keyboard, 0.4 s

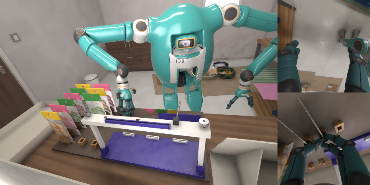R -154 483 584, -8 94 -34, 77 -16 -62, 0, tips 0 -11 144, 12 14 146, -12 -1 143. L 590 709 785, 0 100 0, -100 0 2, 126, tips 0 75 145, 12 -74 147, -12 -74 147. Base. Camera 1298, -9 52 85, 98 18 0

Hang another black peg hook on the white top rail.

R> r12 x1 thumb 0 -4 2 index 0 4 3 middle 0 4 2
